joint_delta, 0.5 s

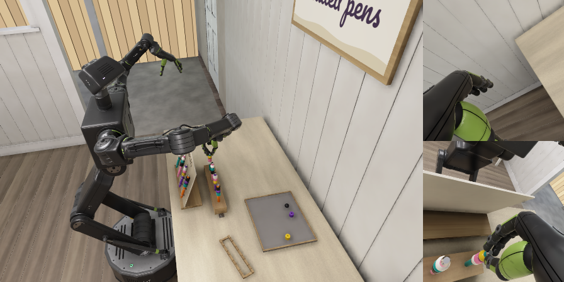R joints 107 24 -119 69 -31 90 71, 460 -122 154, -5 -3 -100, -81 59 3, 3, tips 13 37 124, 24 55 125, 7 55 125, -10 41 57, -21 41 52. L joints 89 93 -43 116 -87 99 -151, 339 432 347, 0 0 -100, -99 -10 0, 96, tips 15 12 123, 21 -106 124, 4 -106 125, -13 -107 122, -28 -104 102. Torso joints 415. Base. Camera 311 -1145 1035, 12 78 -62, 98 -19 -5

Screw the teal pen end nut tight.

R513536494543510433578497t505512496i498492497m499492496r499501499l500501499 L500500500500500500499500t500500500 B500500500
